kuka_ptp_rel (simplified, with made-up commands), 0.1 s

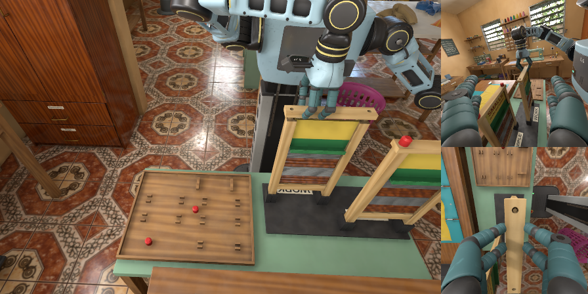R joints 130 26 -102 100 -54 91 68, 398 -53 1178, -1 1 -100, -100 -3 1, 23, tips 18 -19 130, 19 20 131, -19 20 131, -19 -20 130. L joints 7 45 56 118 -45 96 -128, 315 324 1295, 35 -93 -7, -92 -33 -22, 112, tips 19 66 131, 19 -66 131, -19 -66 131, -19 66 131. Torso joints 731. Base. Camera 890 -250 1556, -69 -2 -73, -4 100 1

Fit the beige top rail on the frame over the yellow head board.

R: PTP_REL {A1 -0.16, A2 0.09, A3 -0.41, A4 0.51, A5 -0.25, A6 -0.63, A7 0.11}
R: GRIP(8.5)
R: SET_thumb({thumb_x 0.0, thumb_y -6.1, thumb_z 4.0})
R: SET_index({index_x 0.0, index_y 7.3, index_z 7.2})
R: SET_middle({middle_x 0.0, middle_y 7.9, middle_z 8.7})
R: SET_ring({ring_x 0.0, ring_y -7.6, ring_z 8.3})
